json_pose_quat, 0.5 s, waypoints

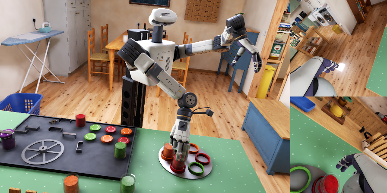R 589 -453 98, 0 0 -100, 44 -90 0, 68, tips 15 5 125, 24 88 125, 6 88 125, -10 40 65, -22 39 59. L 630 -19 414, 0 0 -100, -100 0 0, 96, tips 15 12 123, 21 -106 124, 4 -106 125, -13 -107 122, -28 -104 102. Base. Camera 920 -1146 684, -57 71 -42, 75 65 9
{"right": {"position": [0.589, -0.453, 0.098], "rotation": [0.001, -0.974, -0.226, 0.000], "gripper": 0.068, "thumb": [0.015, 0.005, 0.125], "index": [0.024, 0.088, 0.125], "middle": [0.006, 0.088, 0.125], "ring": [-0.010, 0.040, 0.065], "little": [-0.022, 0.039, 0.059]}, "left": {"position": [0.630, -0.019, 0.414], "rotation": [0.001, 0.707, -0.707, 0.000], "gripper": 0.096, "thumb": [0.015, 0.012, 0.123], "index": [0.021, -0.106, 0.124], "middle": [0.004, -0.106, 0.125], "ring": [-0.013, -0.107, 0.122], "little": [-0.028, -0.104, 0.102]}, "base": [0.000, 0.000, 0.000]}

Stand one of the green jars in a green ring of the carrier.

{"right": {"position": [0.568, -0.525, 0.151], "rotation": [0.001, -0.937, -0.350, -0.001], "thumb": [0.015, 0.006, 0.125], "index": [0.024, 0.089, 0.125], "ring": [-0.010, 0.041, 0.065], "little": [-0.021, 0.040, 0.059]}, "left": {"position": [0.629, -0.019, 0.415]}}
